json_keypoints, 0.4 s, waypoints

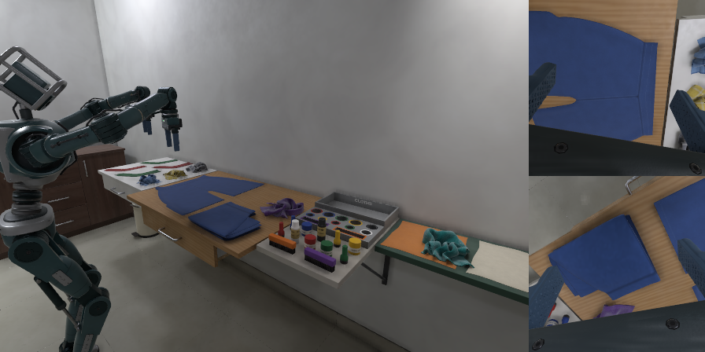R 492 -318 1194, 0 0 -100, 10 99 0, 110. L 521 140 1210, 0 0 -100, 10 100 0, 110. Base. Camera 85 -1475 1403, 59 76 -29, 79 -61 -1
{"right": {"points": [491.5, -318.2, 1313.6, 485.0, -382.7, 1193.4, 498.6, -253.4, 1193.7]}, "left": {"points": [520.9, 139.2, 1329.6, 527.0, 204.4, 1209.9, 514.5, 75.0, 1209.3]}, "base": [0.0, 0.0, 0.000]}

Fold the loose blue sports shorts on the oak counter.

{"right": {"points": [497.0, -306.5, 1308.6, 481.9, -369.4, 1188.4, 512.9, -243.2, 1188.7]}, "left": {"points": [526.9, 151.8, 1322.0, 520.6, 217.1, 1202.4, 532.9, 87.7, 1201.7]}, "base": [-0.2, -0.4, 0.000]}
